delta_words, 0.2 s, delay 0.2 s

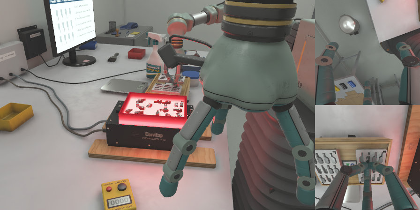R 84 392 1036, 1 100 -2, -67 -1 -74, 0, tips 0 -7 147, 7 6 147, -6 3 147. L 90 191 233, 0 100 0, 5 0 100, 142, tips 0 82 147, 71 -41 147, -71 -41 147. Base. Camera 517, 1 45 89, 100 -2 0

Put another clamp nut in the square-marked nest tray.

R down 2 near 2 tipaway 0t500512494i485489490m514492491 L right 0 B500500500
